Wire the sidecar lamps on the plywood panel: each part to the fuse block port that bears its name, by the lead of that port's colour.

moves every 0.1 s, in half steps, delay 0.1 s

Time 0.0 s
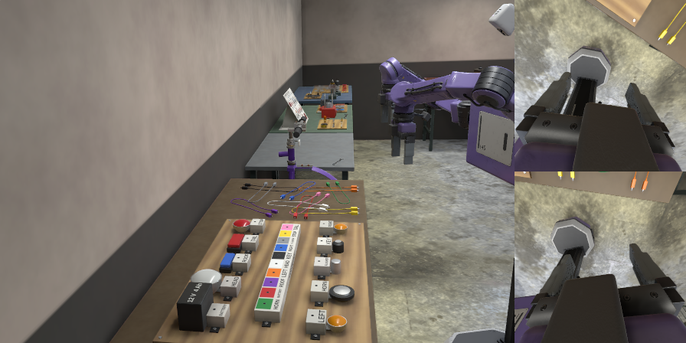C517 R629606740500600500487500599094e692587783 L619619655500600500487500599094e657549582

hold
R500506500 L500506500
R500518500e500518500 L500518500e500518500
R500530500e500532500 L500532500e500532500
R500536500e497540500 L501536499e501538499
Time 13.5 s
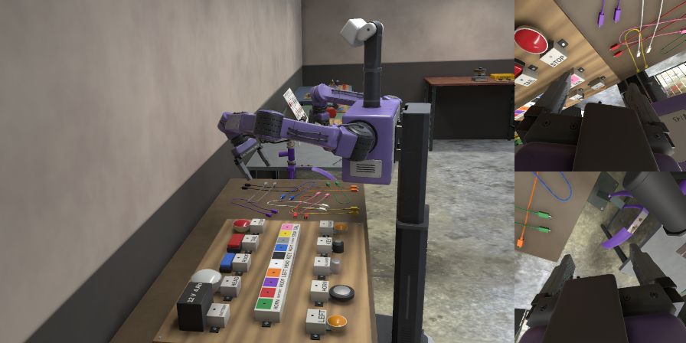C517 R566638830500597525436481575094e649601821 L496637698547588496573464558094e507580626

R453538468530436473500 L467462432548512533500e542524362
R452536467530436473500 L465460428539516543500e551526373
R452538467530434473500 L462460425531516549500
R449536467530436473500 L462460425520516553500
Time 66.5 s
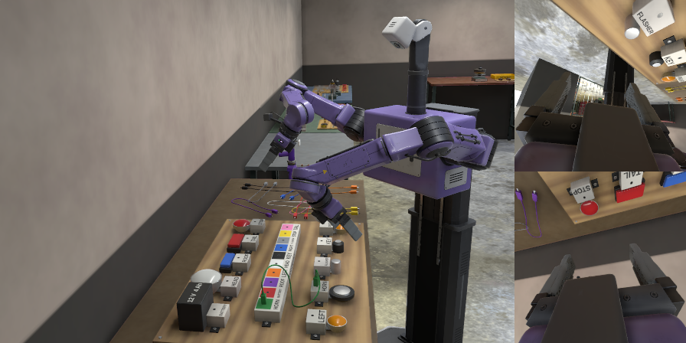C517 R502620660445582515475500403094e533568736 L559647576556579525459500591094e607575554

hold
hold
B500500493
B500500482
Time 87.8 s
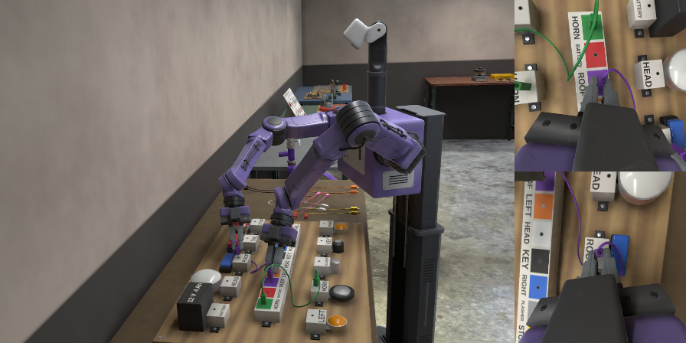C517 R478672601505585447400500492012e511600702 L503671562475581447409500542012e560565555

R500510500
hold
hold
L500522500
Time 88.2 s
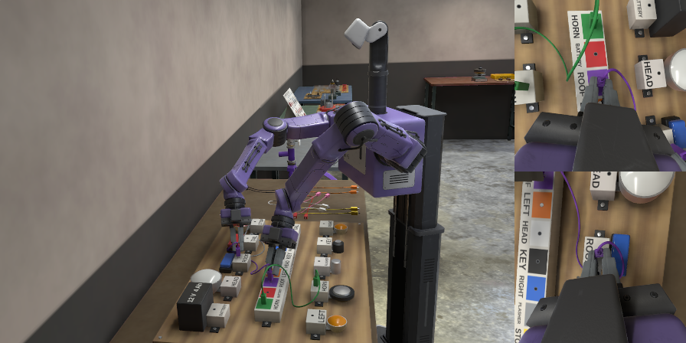C517 R478672601504584446400500492012e511600702 L503672562474580446409499542012e559565556

L500530500
L501538501
L501542501
L501544501
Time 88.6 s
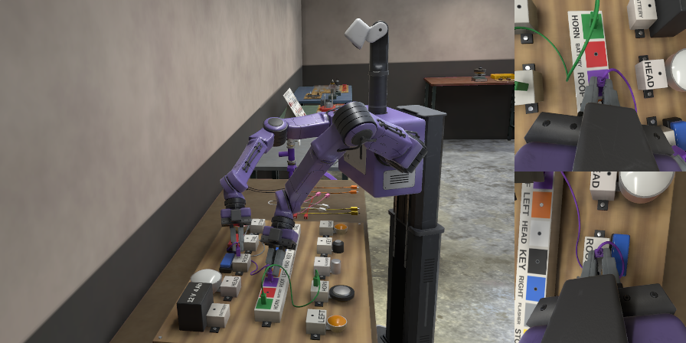C517 R478672601503584446400499492012e511600702 L503672562473578444409499542012e557566557

hold
hold
R499518499 L500528500
R500528500 L500522500e510512483
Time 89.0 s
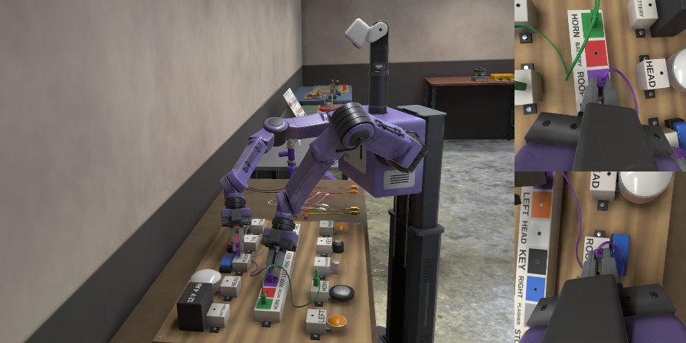C517 R478672601503584446400499492012e511600702 L503673562473578443409500542012e557566557

R500536500 L500514500e513508482
R500542500 L500508500e513502485
R500542500 Le508502491
hold
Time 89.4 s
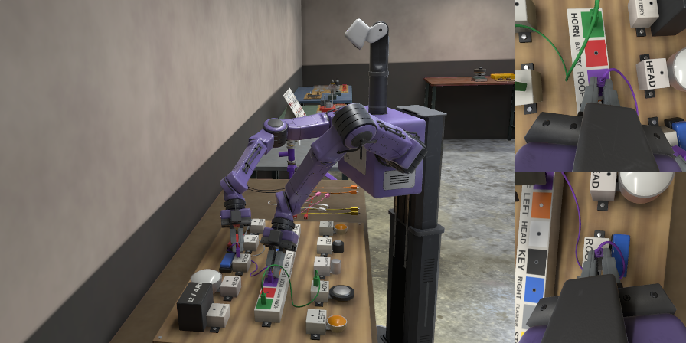C517 R478673601504583444400500492012e511601702 L503673562474579445410500543012e558566556

hold
L500508500
hold
R500536500508498500500
R500538500
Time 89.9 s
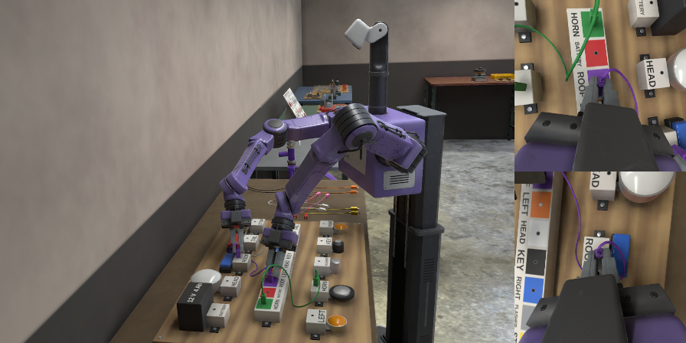C517 R478674601504583444400500492012e511602702 L503673562474580445410499543012e558566556

R500540500
R500540500 L500508500
R500542500
R500540500508500500500
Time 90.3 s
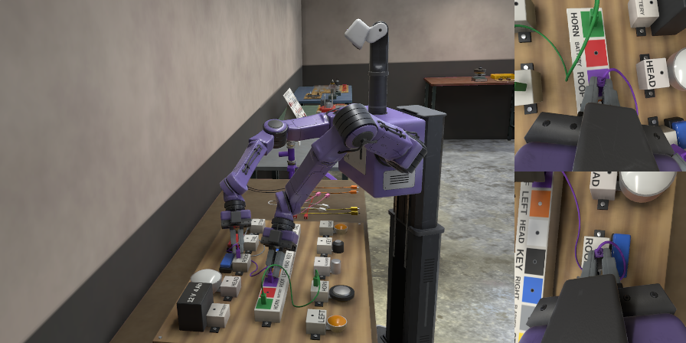C517 R478674601504583444400499492012e511602702 L503673562474580446410499543012e558567556

hold
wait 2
R500530500 L500506500
R500520500 L500504500
R500510500
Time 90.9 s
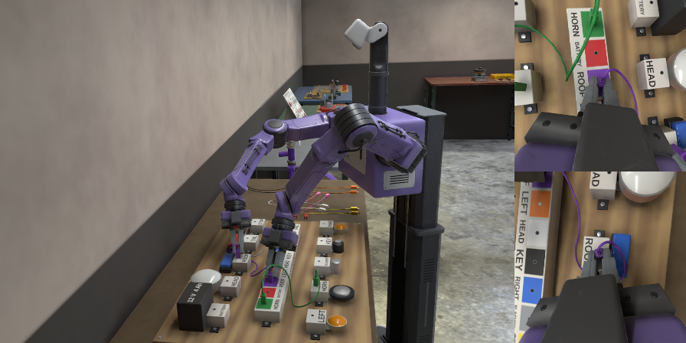C517 R478674601504583444400500492012e511602702 L503673562474580446410499543012e559566556

R500502500 L500502500
R500500500
hold
hold
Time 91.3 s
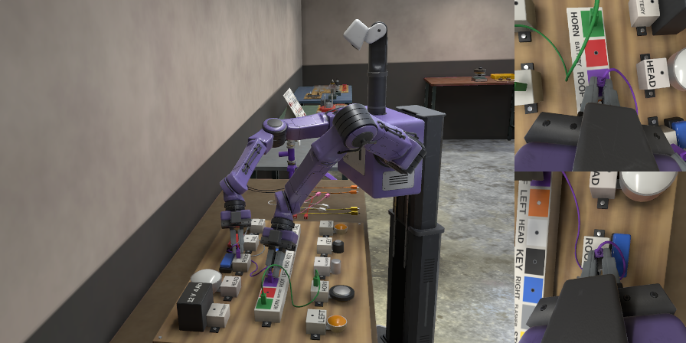C517 R478674601504585447400500492012e511600701 L503673562474580446409500542012e559566555

R500502500
R500502500501500499520 L500502500501500499520
hold
L500502500
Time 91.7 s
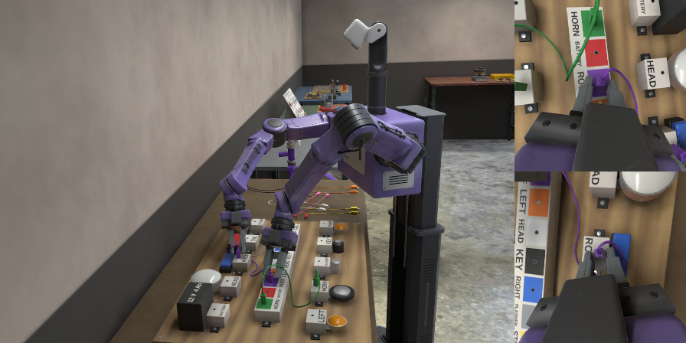C517 R478674601504585447400500492032e512600701 L503673562475581447409500543032e559566555

R500502500
L501498501
R501494501 L502488504501500501500
R500484503499498501500 L502468507503500506500
